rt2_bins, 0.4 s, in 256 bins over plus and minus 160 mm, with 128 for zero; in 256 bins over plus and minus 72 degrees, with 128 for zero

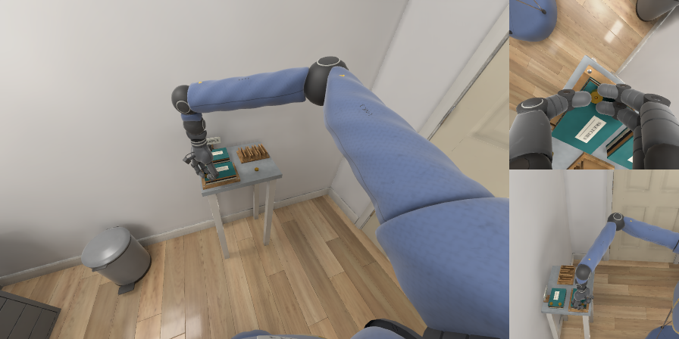R 749 129 45, 0 0 -100, 73 68 0, 8, tips 0 -16 157, 15 15 160, -15 14 159. Base. Camera 141 -13 588, 75 -10 -65, -13 -99 0

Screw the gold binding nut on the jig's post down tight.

0 128 128 128 128 128 77 255 128 128 128 128 128 128 128 128 128 128 128 128
